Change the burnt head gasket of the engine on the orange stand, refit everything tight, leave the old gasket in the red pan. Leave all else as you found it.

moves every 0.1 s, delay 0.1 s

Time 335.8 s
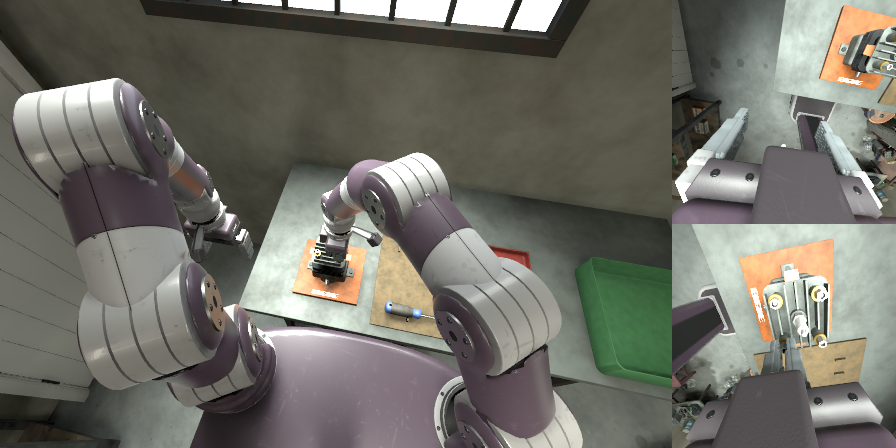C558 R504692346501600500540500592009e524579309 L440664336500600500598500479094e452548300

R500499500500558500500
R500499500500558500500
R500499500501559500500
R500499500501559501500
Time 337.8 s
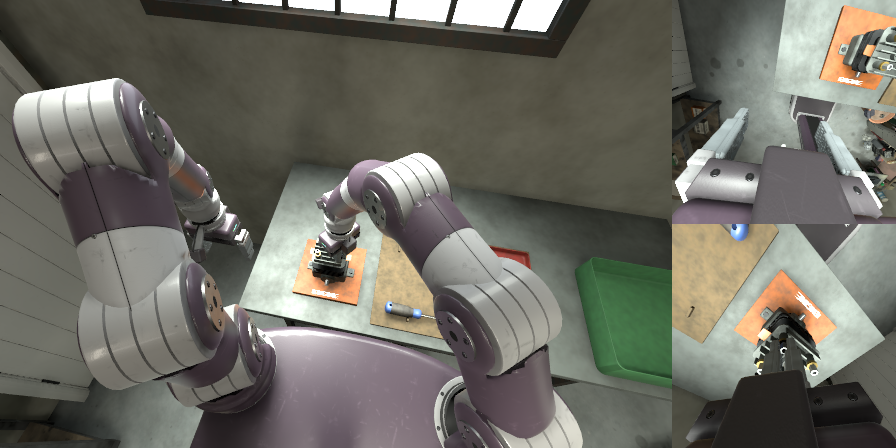C558 R504692346500600500425500434009e524579308 L440664336500600500598500479094e452548299

R501499499500451500508
R501499499500442500500
R501500498500442500500
R501500498500442500500
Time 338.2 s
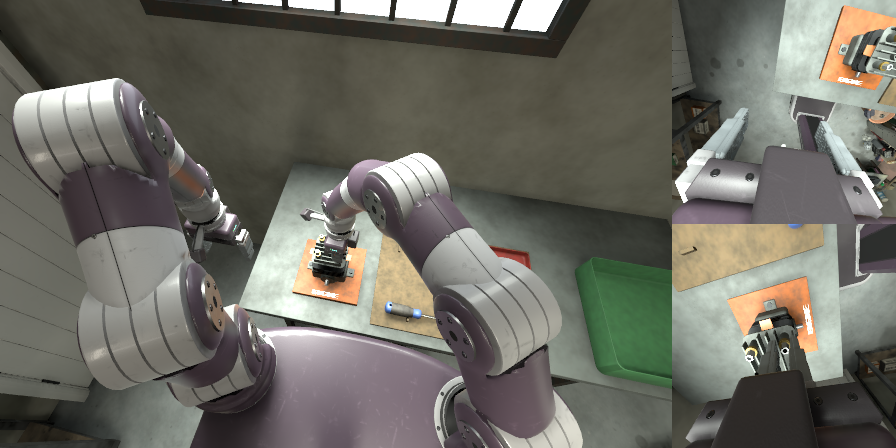C558 R504693346500600500505500400017e524579308 L440664336500600500598500479094e452548299

R501499499500442500500
R501499499500442501500
R501499499500442501500
R501499499500442500500
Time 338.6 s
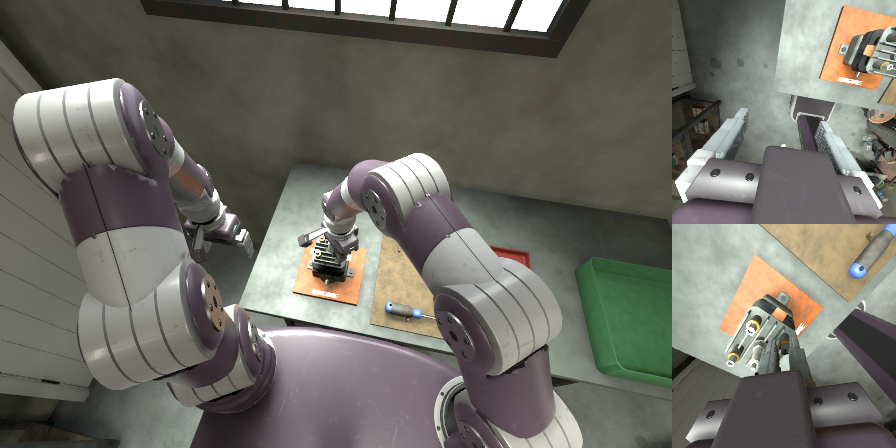C558 R504693346500600500572500431017e524579308 L440664336500600500598500479094e452548299

R501499499500442500500
R500499498500442500500
R501499498500442500500
R501499499500441500500
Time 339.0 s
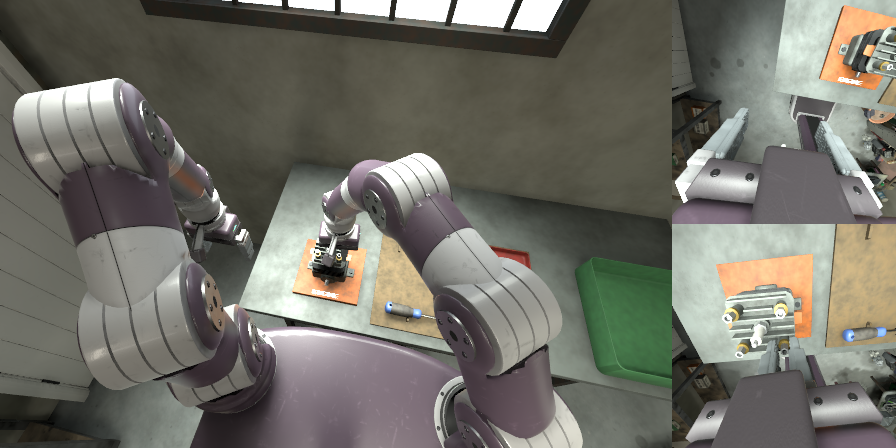C558 R504692346500600499599500511017e524579308 L440664336500600500598500479094e452548299

R501499499500441500500
R501499499501442500500
R501499499501442500500
R501499499500442500500
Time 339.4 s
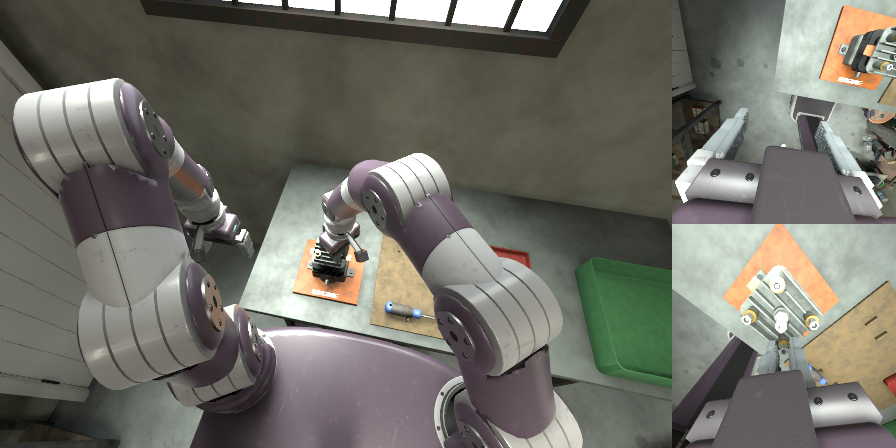C558 R504692346500600500546500589017e524579308 L440664336500600500598500479094e452548299

R500499499500442500500
R500499499500442500500
R501499499501442500500
R501499499501442500500
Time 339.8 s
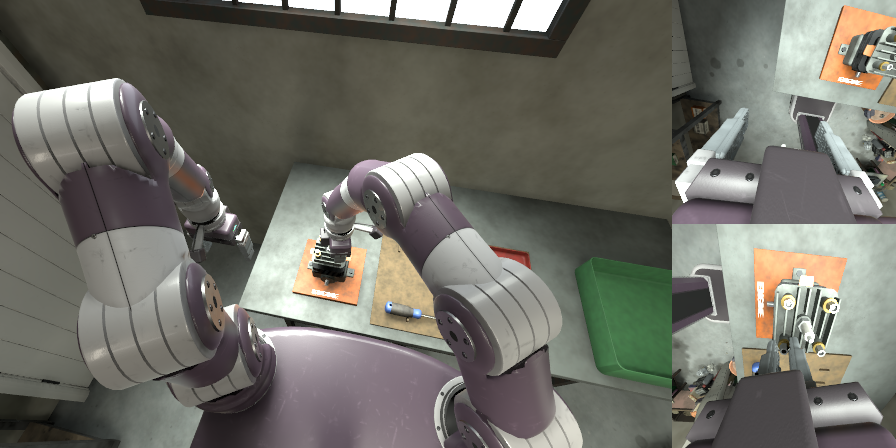C558 R504692346500600500472500596017e524579308 L440664336500600500598500479094e452548299

R501499498500442500500
R501499498500442500500
R501500499501446500500
R501500499501466500500
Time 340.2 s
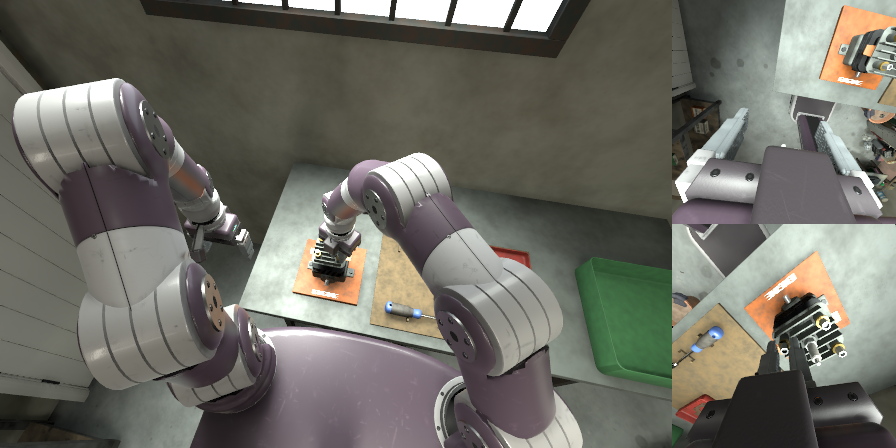C558 R504692346500600500409500542017e524579308 L440664336500600500598500479094e452548299

R500499499500487500500
hold
hold
R501499499500525500483
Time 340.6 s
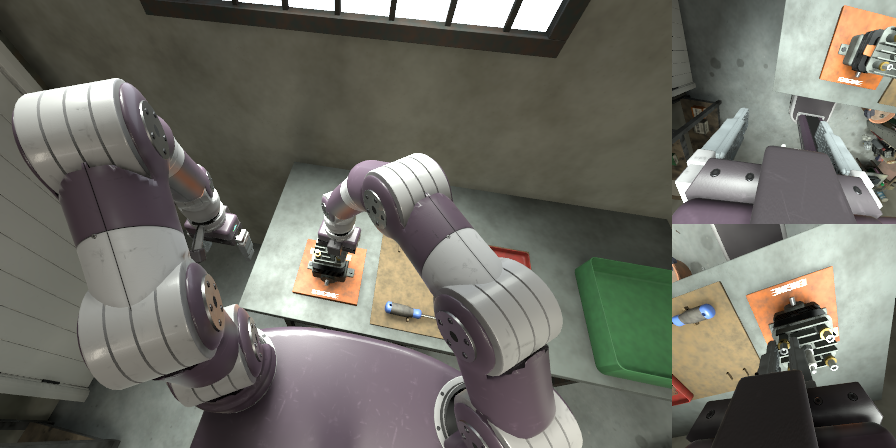C558 R504692346500600500405500532017e524579308 L440664336500600500598500479094e452548299

R501499499500549500500
R501499499500558500500
R501499499500558500500
R501499499500558500500
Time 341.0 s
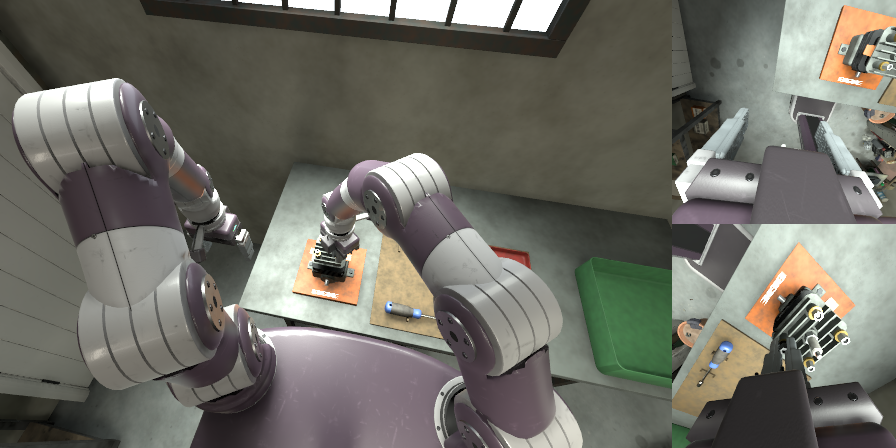C558 R504693346500600500456500590009e524579308 L440664336500600500598500479094e452548300

R501499499500559500500
R501499499500559500500
R501499499500558500500
R501499499500558500500
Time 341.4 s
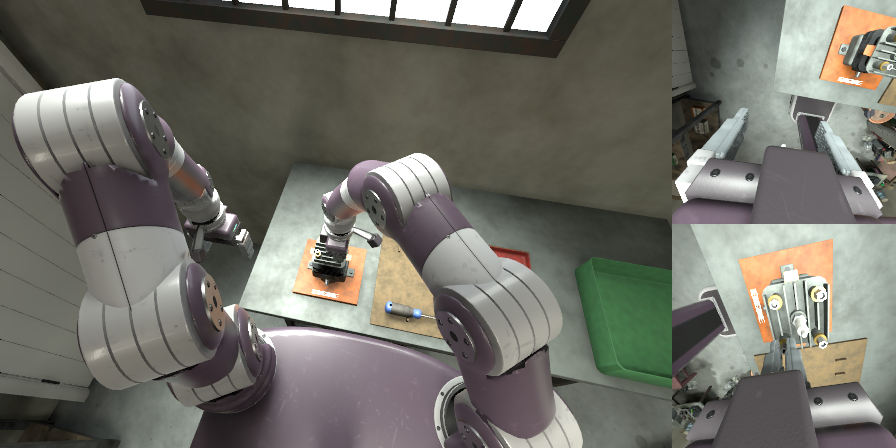C558 R504693346500600500540500591009e524579308 L440664336500600500598500479094e452548299

R501499499500558500500
R501499499500558500500
R501499499500558500500
R501499499500559500500
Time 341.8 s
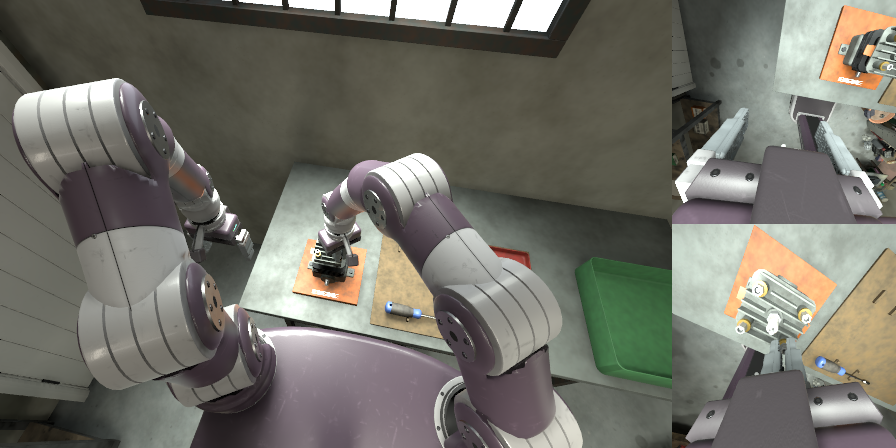C558 R504693346500600500596500528009e524579308 L440664336500600500598500479094e452548299

R501499499500558500500
R501499499500558500500
R501499499500558500500
R501499499500558500500
